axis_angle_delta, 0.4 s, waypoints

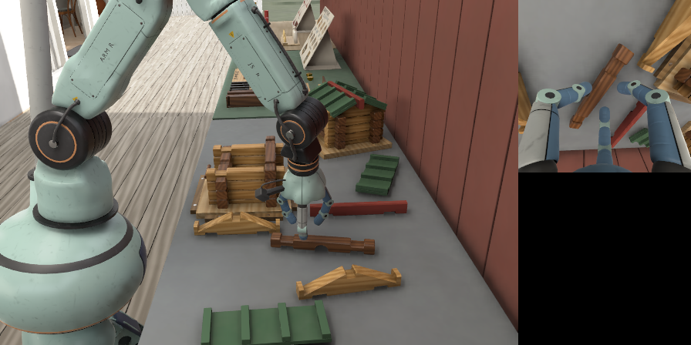R 381 -189 65, 11 18 -98, 53 82 21, 44, tips 0 -30 147, 26 15 147, -26 15 147. Base. Camera -27 -947 604, 34 83 -43, 92 -40 -5

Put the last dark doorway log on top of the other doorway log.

position: 1.5 0.6 -0.1; rotation: -0.83 0.53 -0.17 11.0; gripper: 5.1; thumb: 0.0 -0.4 0.0; index: 0.4 0.2 0.0; middle: -0.3 0.2 0.0
base: 0.0 0.0 0.0
